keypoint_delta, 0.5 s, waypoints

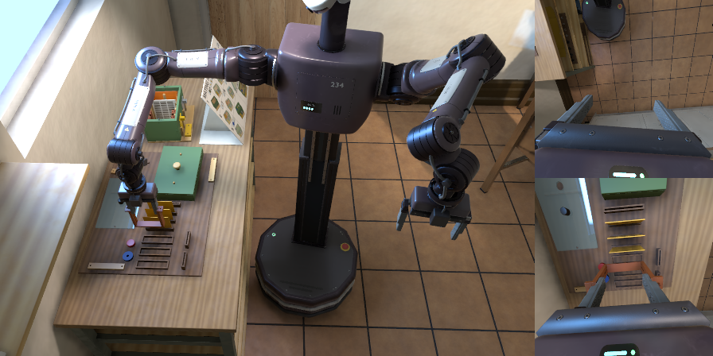R -413 1213 857, -1 100 0, 100 0 -2, 66. L 357 861 553, 0 100 0, 98 0 -21, 110. Base. Camera 2266, 0 77 63, 100 1 0

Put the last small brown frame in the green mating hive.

R491483621496501502506500505 L500501499 B500500500
